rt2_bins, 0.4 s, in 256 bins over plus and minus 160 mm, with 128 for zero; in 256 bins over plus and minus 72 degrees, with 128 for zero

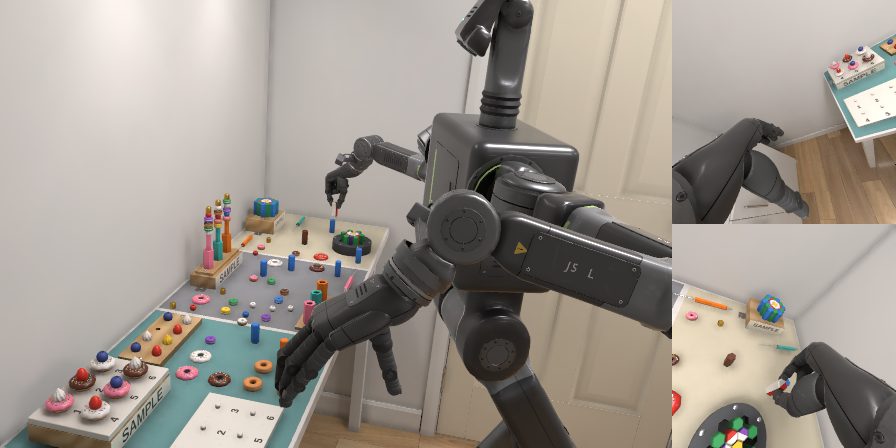R 171 -798 925, -1 0 -100, 66 -75 0, 4, tips 15 34 124, 15 61 125, 7 45 63, -10 43 56, -22 42 51. L 275 438 1113, 0 0 -100, -100 0 0, 96, tips 15 12 123, 21 -106 124, 4 -106 125, -13 -107 122, -28 -104 102. Base. Camera 354 1010 1503, -10 -94 -33, -99 8 7

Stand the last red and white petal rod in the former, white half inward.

0 102 147 127 128 128 188 255 128 128 128 128 128 128 128 128 128 128 128 128 128 128 128 128 128 128 128 128 128 0 128 128 128 128 128 128 128 128 128 128 128 128 128 128 128 128 128 128
